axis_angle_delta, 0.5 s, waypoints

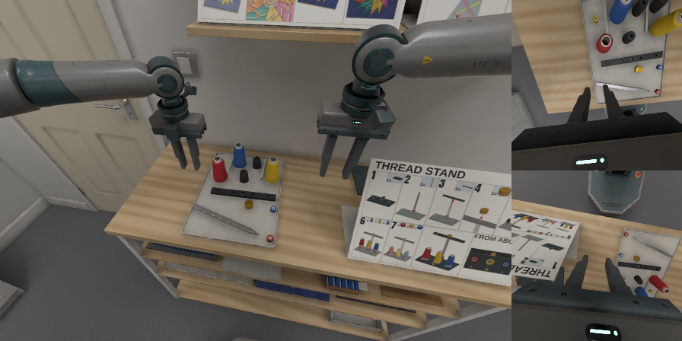R 517 -142 263, 0 0 -100, 5 100 0, 42. L 582 254 185, -1 0 -100, -5 -100 0, 31. Base. Head 6 45. Camera 136 9 631, 70 7 -71, 10 -99 0

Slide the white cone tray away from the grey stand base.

right position: 8.9 0.2 -11.1; rotation: -0.01 -0.06 -1.00 2.0; gripper: 3.6
left position: 4.0 1.6 -10.7; rotation: 0.04 -0.65 -0.76 0.7; gripper: 2.7
base: 0.0 0.0 0.0
head: -0.4 -0.8
